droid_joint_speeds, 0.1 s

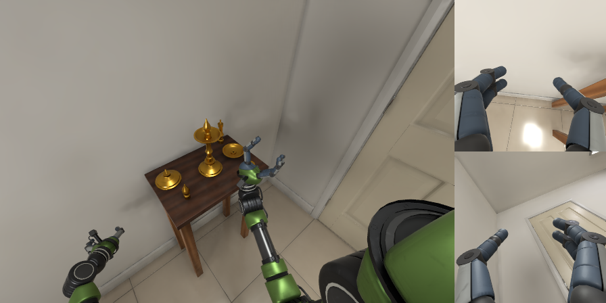R joints 4 -2 104 -1 53 40, 476 -304 1086, -13 -39 91, -85 -43 -31, 73, tips 0 -46 146, 12 44 147, -12 44 147. L joints 17 -3 96 52 -50 53, 621 320 680, 77 28 -58, 34 -94 0, 76, tips 0 47 146, 12 -46 147, -12 -46 147. Torso joints 466. Base. Camera 111 -29 1479, 69 -26 -67, -36 -93 0

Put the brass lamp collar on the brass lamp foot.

[-0.01, -0.27, 0.45, 0.58, -1.55, 0.07, 0.41, 0.000, 0.000, 0.000, 0.000, 0.000, 0.000, 0.000, 0.000, 0.000, 0.00, 0.00, 0.00, 0.00, 0.00, 0.00, 0.39, 0.000, 0.000, 0.000, 0.000, 0.000, 0.000, 0.000, 0.000, 0.000, 0.000, 0.000, 0.000, 0.00]
